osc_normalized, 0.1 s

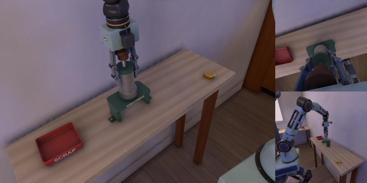R 485 218 162, 1 0 -100, 11 -99 0, 53. Base. Camera -41 432 597, 67 -32 -67, -49 -87 -8

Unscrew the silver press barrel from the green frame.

[0.000, 0.000, 0.007, 0.000, 0.002, 0.010, 0.02, 0.000, 0.000, 0.000]
